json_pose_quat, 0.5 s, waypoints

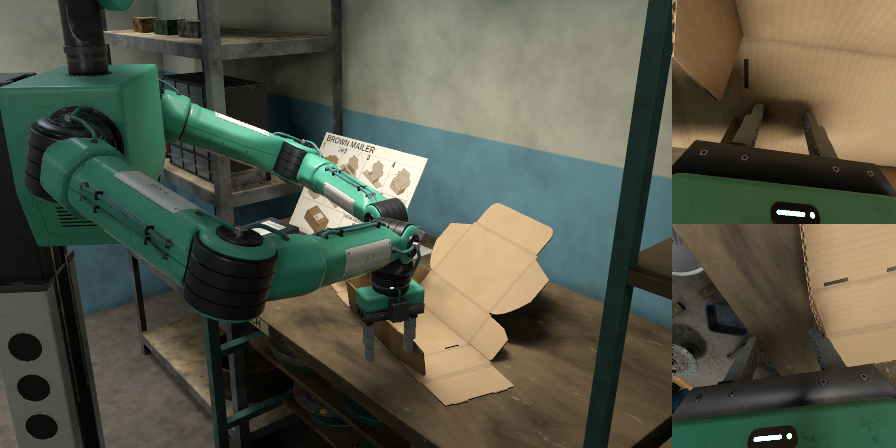R 587 -263 63, -1 -1 -100, 96 28 -1, 64. L 626 -11 15, 5 1 -100, 26 -97 0, 52. Base. Camera 431 -1245 669, 6 94 -35, 100 -7 -1
{"right": {"position": [0.587, -0.263, 0.063], "rotation": [0.002, -0.602, -0.798, 0.006], "gripper": 0.064}, "left": {"position": [0.626, -0.011, 0.015], "rotation": [0.004, -0.991, -0.129, -0.025], "gripper": 0.052}, "base": [0.000, 0.000, 0.000]}

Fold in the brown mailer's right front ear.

{"right": {"position": [0.610, -0.194, 0.063], "rotation": [0.001, -0.600, -0.800, 0.003], "gripper": 0.050}, "left": {"position": [0.626, -0.011, 0.014], "rotation": [0.004, -0.991, -0.129, -0.024]}}
